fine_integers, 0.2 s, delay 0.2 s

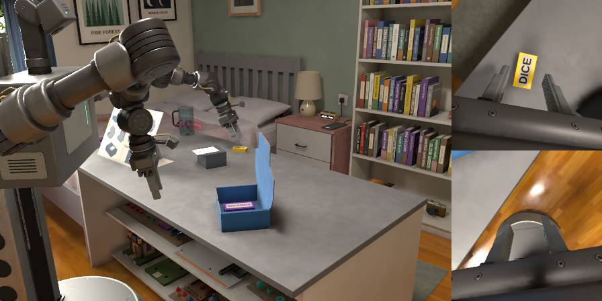R 362 -98 756, 18 7 -98, 7 -100 -6, 44. L 607 661 677, 39 -15 -91, -35 -94 0, 52. Base. Camera 564 -1148 1209, -1 95 -31, 100 0 -3
36209,-9821,75561,-30613,-939,-2865,4449,60736,66075,67686,29461,-5301,6460,5163,0,0,0

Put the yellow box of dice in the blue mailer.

36213,-9805,75565,-30616,-940,-2864,4449,60669,66013,63170,29462,-5284,6482,5163,1,0,-2
